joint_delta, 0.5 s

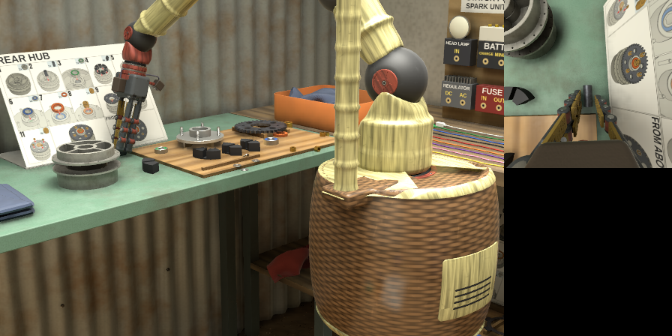R joints -22 34 23 68 21 52 -88, 671 340 876, -4 29 -96, 99 12 -1, 29. Torso joints 152. Base. Camera -975 1071 1306, 79 -55 -27, -57 -82 -1

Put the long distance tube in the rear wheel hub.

R497508504498503489498500 B500500500
